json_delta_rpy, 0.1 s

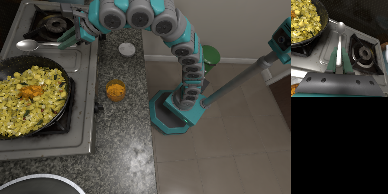R 525 -469 1019, 51 -58 -63, -59 -77 24, 14. Camera 660 -54 1432, -40 -16 -90, -64 76 15

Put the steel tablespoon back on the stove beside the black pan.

{"arm": {"position": {"x": 1.7, "y": -4.4, "z": -10.1}, "rotation": {"roll": 2.9, "pitch": -1.4, "yaw": -0.2}, "grip": 0.00}}
